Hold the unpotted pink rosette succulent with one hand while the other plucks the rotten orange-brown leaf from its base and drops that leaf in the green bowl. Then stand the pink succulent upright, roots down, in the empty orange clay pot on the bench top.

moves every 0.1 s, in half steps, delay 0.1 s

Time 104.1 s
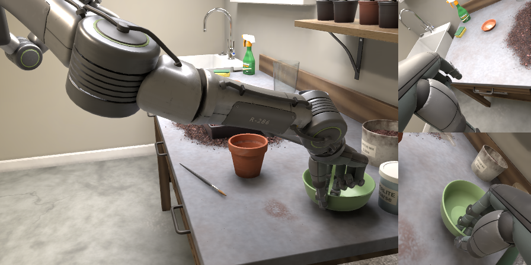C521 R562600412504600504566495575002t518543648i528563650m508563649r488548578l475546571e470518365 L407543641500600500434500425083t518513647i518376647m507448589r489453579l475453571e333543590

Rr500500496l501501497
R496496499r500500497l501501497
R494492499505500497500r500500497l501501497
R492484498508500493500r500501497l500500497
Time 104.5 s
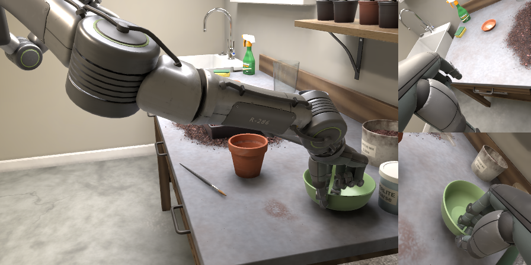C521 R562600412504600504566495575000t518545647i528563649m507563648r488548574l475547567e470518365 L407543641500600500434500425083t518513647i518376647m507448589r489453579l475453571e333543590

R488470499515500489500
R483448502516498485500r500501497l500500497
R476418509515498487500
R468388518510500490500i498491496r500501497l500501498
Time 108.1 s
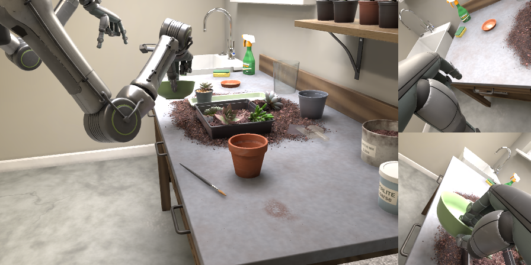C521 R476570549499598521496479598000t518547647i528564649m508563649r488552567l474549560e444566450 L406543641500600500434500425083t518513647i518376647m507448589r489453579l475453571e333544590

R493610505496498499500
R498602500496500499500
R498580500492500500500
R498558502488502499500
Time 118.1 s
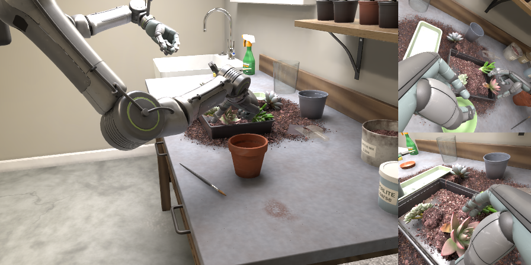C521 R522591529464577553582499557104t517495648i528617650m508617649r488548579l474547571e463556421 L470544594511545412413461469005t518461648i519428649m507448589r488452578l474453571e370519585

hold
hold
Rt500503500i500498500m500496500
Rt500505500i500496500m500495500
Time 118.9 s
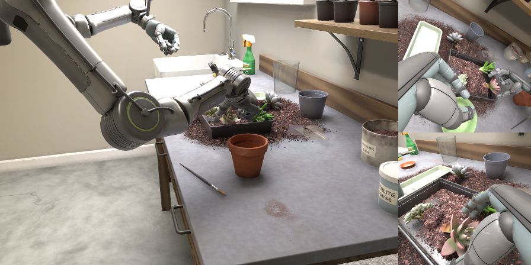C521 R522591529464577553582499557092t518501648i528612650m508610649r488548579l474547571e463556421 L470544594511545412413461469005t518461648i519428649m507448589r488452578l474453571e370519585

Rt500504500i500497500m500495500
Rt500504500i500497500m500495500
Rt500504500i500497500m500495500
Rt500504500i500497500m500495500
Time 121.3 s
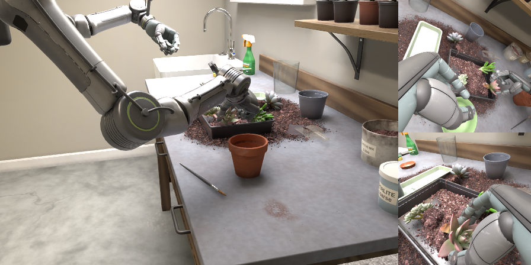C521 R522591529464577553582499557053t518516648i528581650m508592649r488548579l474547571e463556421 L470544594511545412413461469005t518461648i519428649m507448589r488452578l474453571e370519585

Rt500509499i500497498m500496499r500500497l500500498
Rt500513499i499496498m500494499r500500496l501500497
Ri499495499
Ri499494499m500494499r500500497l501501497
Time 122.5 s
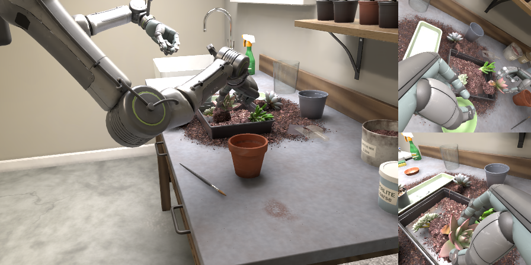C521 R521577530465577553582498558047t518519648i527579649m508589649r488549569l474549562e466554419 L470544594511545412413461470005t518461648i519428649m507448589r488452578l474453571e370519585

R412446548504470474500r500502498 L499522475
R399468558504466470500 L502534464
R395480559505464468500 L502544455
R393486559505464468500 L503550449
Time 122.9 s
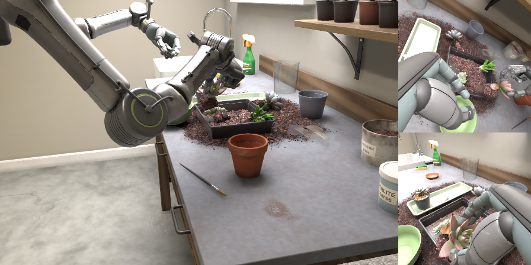C521 R508569537468581549570486570047t518519648i527579649m508589649r488551567l474549561e464555423 L470548590511545412413461470005t518461648i519428649m507448589r488452578l474453571e370522583

R393488559503464468500 L503554447
R393488559503464468500 L504554446
R400488556504466470500 L502554445
R409490550504470474500 L501554447
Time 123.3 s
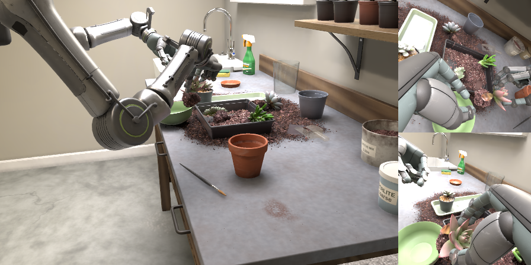C521 R491567547474586544551474582047t518519648i527579649m508589649r488551567l474549561e455562433 L471557582511545412413461470005t518461648i519428649m507448589r488452578l474453571e370528577

R426492539503476478500 L502546453
R445494529501482484500 L502536464
R463494519502488490500 L499522475
hold
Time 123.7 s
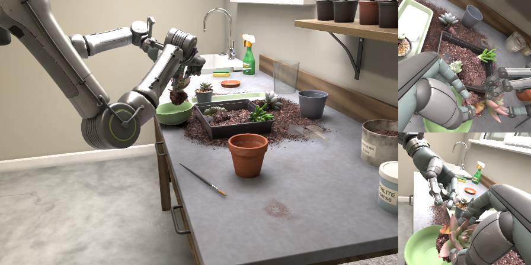C521 R480567553479588542537467587047t518519648i527579649m508589649r488551567l474549561e446566441 L472565575511545411413461470005t518461648i519428649m507448589r488452578l474453571e370534570

L497504493
R494496501500498500500
R496496499
hold
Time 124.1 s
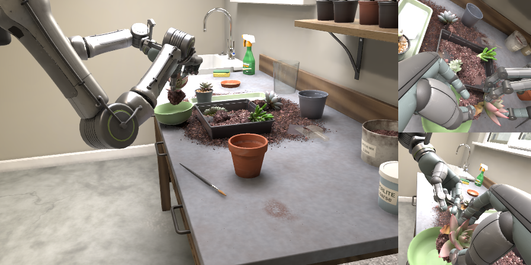C521 R479566554479588542535466588047t518519648i527579649m508589649r488551567l474549561e445567443 L472566573511545412413461469005t518461648i519428649m507448589r488452578l474453571e370535569

hold
hold
hold
hold
Rt501510499i500495499m499494498
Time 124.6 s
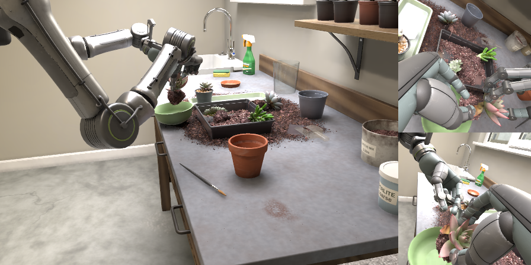C521 R479566554479588542534466588047t518519648i527579649m508589649r488551567l474549561e445567443 L472566573511545412413461469005t518461648i519428649m507448589r488452578l474453571e370535569

hold
hold
hold
hold
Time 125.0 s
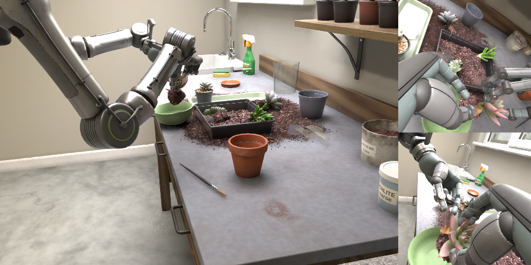C521 R479566554479588542534466588047t519519648i528579649m508589649r488551567l474549561e445567443 L472566573511545412413461469005t518461648i519428649m507448589r488452578l474453571e370535569

hold
hold
hold
hold
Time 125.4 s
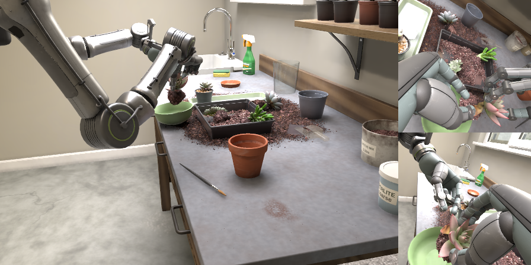C521 R479566554479588542534466588047t519519648i528579649m508589649r488551567l474549561e445567443 L472566573511545412413461469005t518461648i519428649m507448589r488452578l474453571e370535569

hold
hold
hold
hold
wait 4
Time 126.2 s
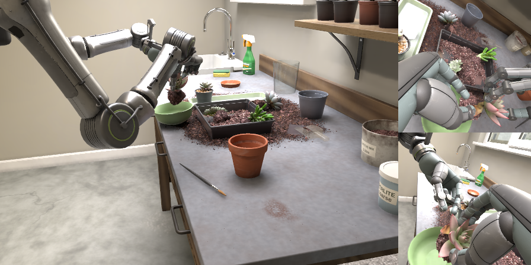C521 R479566554479588542534466588047t519519648i528579649m508589649r488551567l474549561e445567443 L472566573511545412413461469005t518461648i519428649m507448589r488452578l474453571e370535569

hold
Rt499510499i500495499
hold
hold
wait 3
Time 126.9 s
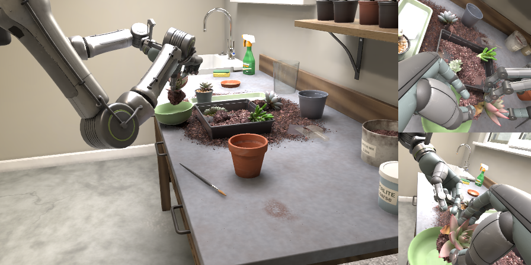C521 R479566554479588542534466588047t518519648i528579649m508589649r488551567l474549561e445567443 L472566573511545412413461469005t518461648i519428649m507448589r488452578l474453571e370535569

hold
hold
hold
hold
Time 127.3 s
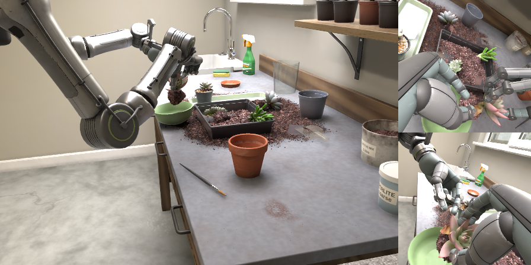C521 R479566554479588542534466588047t518519648i528579649m508589649r488551567l474549561e445567443 L472566573511545412413461469005t518461648i519428649m507448589r488452578l474453571e370535569

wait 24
Rt501511499
hold
hold
hold
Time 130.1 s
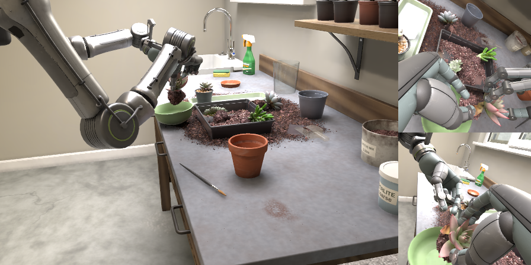C521 R479566554479588542534466588047t518519648i528579649m508589649r488551567l474549561e445567443 L472566573511545412413461469005t518461648i519428649m507448589r488452578l474453571e370535569

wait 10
L495506493497498495500
L497514485493496494500
L497520477493496492500
L500520473493496494500
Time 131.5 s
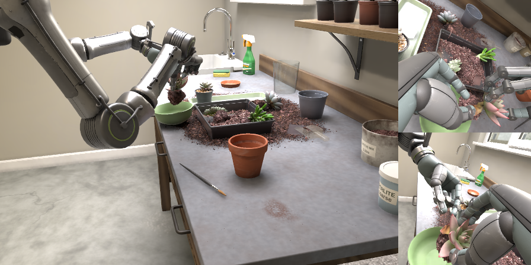C521 R479566554479588542534466588047t519519648i528579649m508589649r488551567l474549561e445567443 L473568572513543411413462469005t518461648i519428649m507448589r488452578l474453571e369536568

L500516473
L500512473
L499508475
L496506479
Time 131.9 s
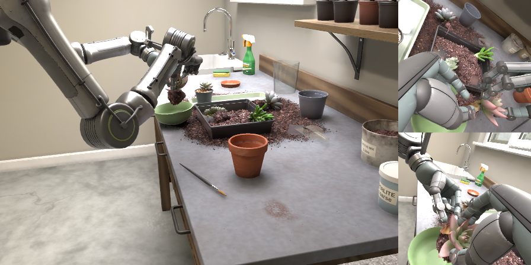C521 R479566554479588542534466588047t519519648i528579649m508589649r488551567l474549561e445567443 L473570568515541410412463469005t518461648i519428649m507448589r488452578l474453571e368539565

L494504482
L491502486
hold
hold
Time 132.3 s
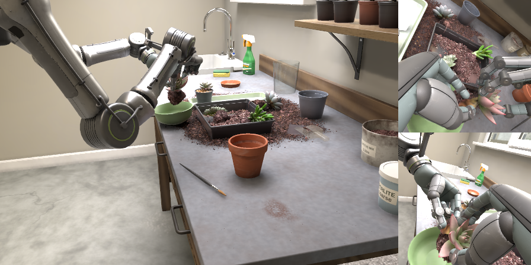C521 R479566554479588542534466588047t519519648i528579649m508589649r488551567l474549561e445567443 L473572565515541410412463469005t518461648i519428649m507448589r488452578l474453571e368541562

hold
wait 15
Rt499511499
hold
hold
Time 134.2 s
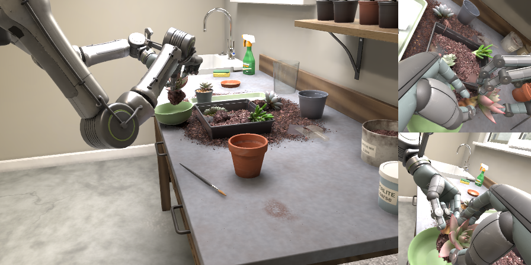C521 R479566554479588542534466588047t518519648i528579649m508589649r488551567l474549561e445567443 L473572565515541410412463469005t518461648i519428649m507448589r488452578l474453571e368542562

hold
hold
hold
hold
hold
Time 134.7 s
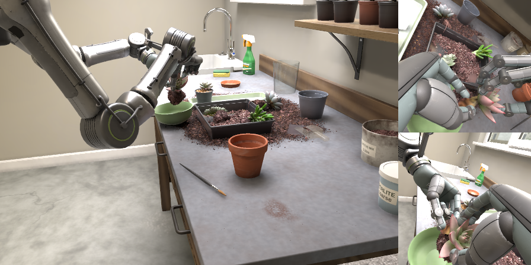C521 R479566554479588542534466588047t518519648i528579649m508589649r488551567l474549561e445567443 L473572565515541410412463469005t518461648i519428649m507448589r488452578l474453571e368542562

hold
hold
hold
hold
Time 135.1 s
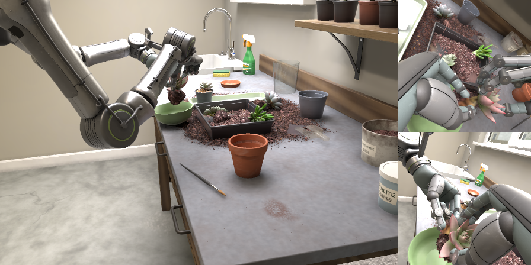C521 R479566554479588542534466588047t518519648i528579649m508589649r488551567l474549561e445567443 L473572565515541410412463469005t518461648i519428649m507448589r488452578l474453571e368542562

hold
Rt501510499m499494498
hold
hold
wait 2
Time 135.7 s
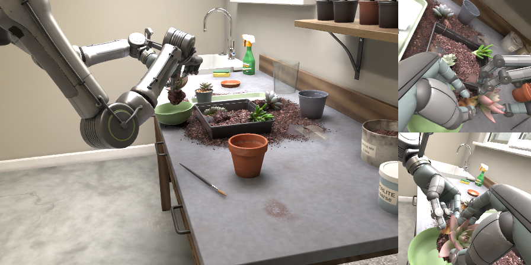C521 R479566554479588542534466588047t518519648i528579649m507589649r488551567l474549561e445567443 L473572565515541410412463469005t518461648i519428649m507448589r488452578l474453571e368542562

hold
hold
hold
L495498497
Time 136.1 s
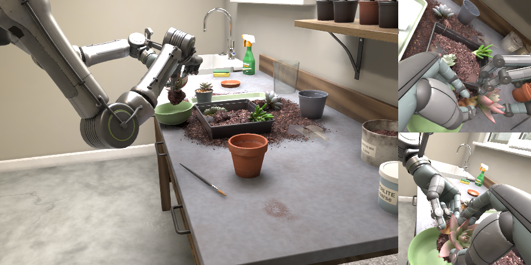C521 R479566554479588542534466588047t518519648i528579649m507589649r488551567l474549561e445567443 L473572565515541410412463469005t518461648i519428649m507448589r488452578l474453571e368542562

L495500497
hold
hold
hold
hold
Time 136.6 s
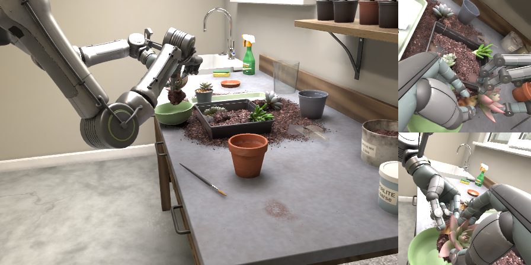C521 R479566554479588542534466588047t518519648i528579649m507589649r488551567l474549561e445567443 L472572565515541410412463469005t518461648i519428649m507448589r488452578l474453571e367542562

Lt500497501
hold
Lt500496500
Lt500496499
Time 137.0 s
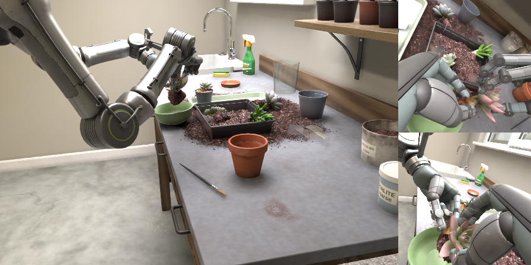C521 R479566554479588542534466588047t518519648i528579649m507589649r488551567l474549561e445567443 L472572565515541410412463469003t518459649i519428649m507448589r488452578l474453571e367542562

hold
Lt500498500
hold
hold
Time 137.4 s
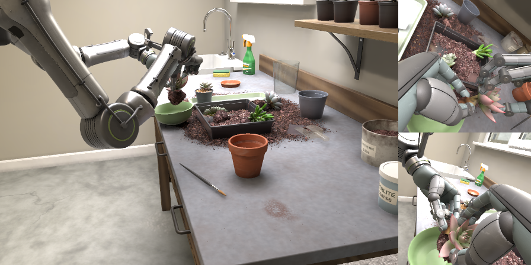C521 R479566554479588542534466588047t518519648i528579649m507589649r488551567l474549561e445567443 L472572565515541410412463469000t518455648i519428649m507448589r488452578l474453571e367542562

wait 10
Rt499511499 Lt500499500i500501500
Lt500495500i501504500
Li501505500
Li500505500
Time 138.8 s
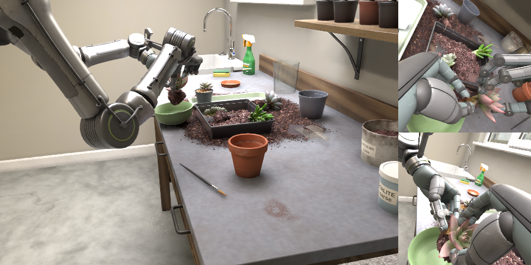C521 R479566554479588542534466588047t518519648i528579649m507589649r488551567l474549561e445567443 L472572565515541410412463469000t518454648i519429649m507448589r488452578l474453571e367542562

Lt500498499i500502499
Lt501493497i501506497m500500498r500500499l501500498
Lt501487495i502510496m500500496r500500496l501500497
Lt501486495i502512496
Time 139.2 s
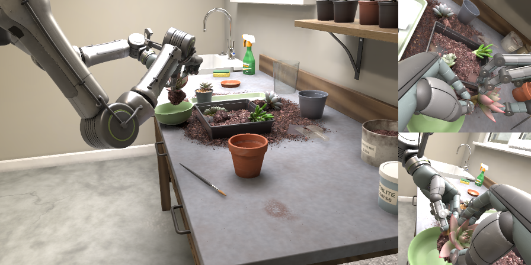C521 R479566554479588542534466588047t518519648i528579649m507589649r488551567l474549561e445567443 L472572565515541410412463469000t518452648i519432649m507448588r488452578l475453571e367542562

Lm500500496r500500496l501500497
Lm500500496r500500497l501499497
Lm500500496r500500497
Lm500500496r500500497l500500497
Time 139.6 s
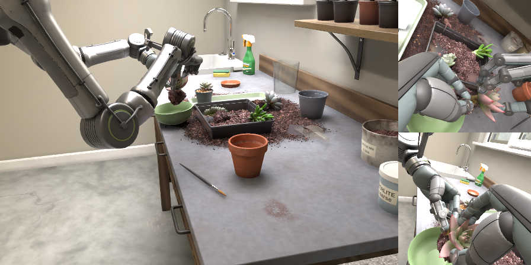C521 R479566554479588542534466588047t518519648i528579649m507589649r488551567l474549561e445567443 L472572565515541410412463469000t518451648i520433649m507448583r489452573l475453567e367542562

Lm500500496r500499497l500500497
hold
Lt502487495m500500497r499499497l500499498
Lm500500497l500499498
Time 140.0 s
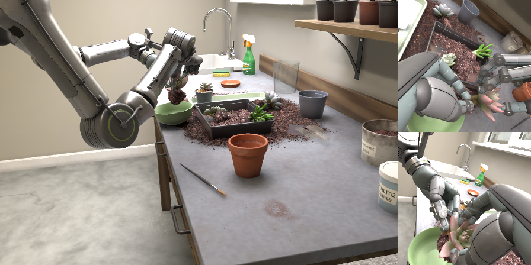C521 R479566554479588542534466588047t518519648i528579649m507589649r488551567l474549561e445567443 L472572565515541410412463469000t518451648i520433649m508448578r489452570l475453563e367542562

hold
Rt501510499 Lm500499498r500498499l500499499
hold
hold
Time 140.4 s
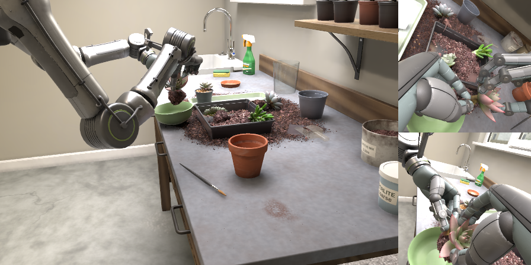C521 R479566554479588542534466588047t518520648i528579649m507589649r488551567l474549561e445567443 L472572565515541410412463469000t518450648i520433649m508447576r488451568l474452561e367542562

Lr500499499
hold
hold
hold
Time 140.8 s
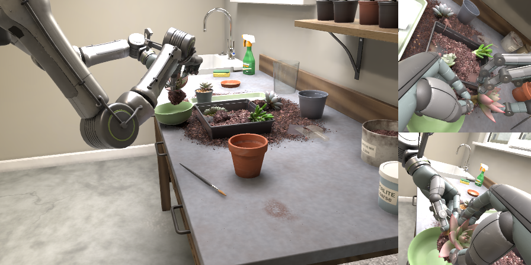C521 R479566554479588542534466588047t518519648i528579649m507589649r488551567l474549561e445567443 L472572565515541410412463469000t518450648i520433649m508446575r488449567l474451561e367542562

hold
hold
L495494503
L494492509
L493490515
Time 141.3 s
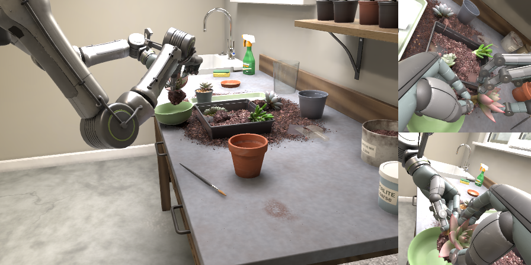C521 R479566554479588542534466588047t518519648i528579649m507589649r488551567l474549561e445567443 L472572565515541410412463469000t518450647i520433649m508446575r488449567l474451561e367542562

L492490519
L493486525
L491486531502500500500
L489496532509502504500
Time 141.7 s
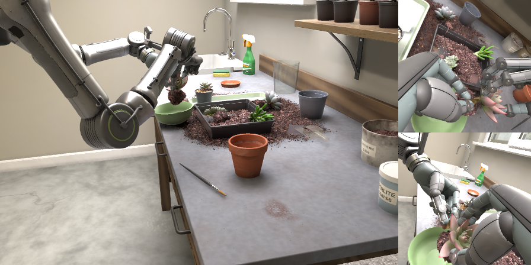C521 R479566554479588542534466588047t518519648i528579649m507589649r488551567l474549561e445567443 L472570568515541410412463469000t518450647i520433649m508446575r488449567l474451561e367541564

L487512530517504508500
L489532520526506514500
L492548510533506519500
L499554494536506522500
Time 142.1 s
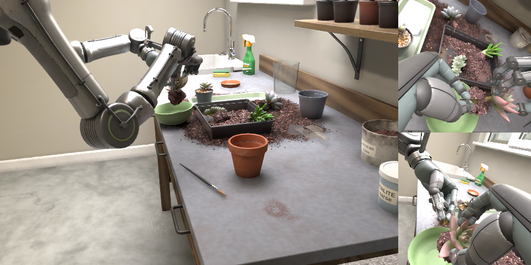C521 R479566554479588542534466588047t518519648i528579649m507589649r488551567l474549561e445567443 L470574573510550414414462467000t518450647i520433649m508446575r488449567l474451561e368538567

L504558482538508523500
L505558477535508520500
L504556480528506514500
L501550486518504510500
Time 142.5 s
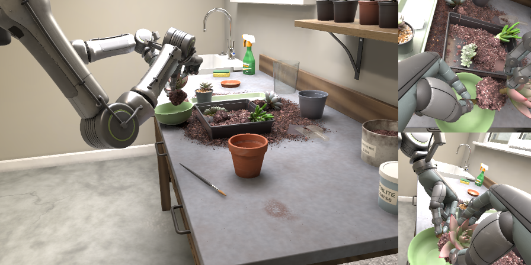C521 R479566554479588542534466588047t518519648i528579649m507589648r488551567l474549561e445567443 L471584571500566425417458463000t518450647i520433649m508446575r488449567l474451561e372536563

L499540494
L497524497
hold
hold
